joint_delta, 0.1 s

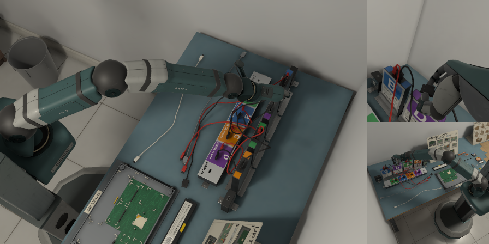R joints 51 60 61 11 28, 584 -602 187, 37 -2 -93, 29 -95 14, 9, tips 18 30 107, 18 63 108, 6 45 63. Torso joints 683. Base. Camera -136 -764 1431, 35 28 -89, 49 -87 -7

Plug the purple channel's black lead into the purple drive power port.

R498496513478411491t500505498i501495498m500500501 B500500500
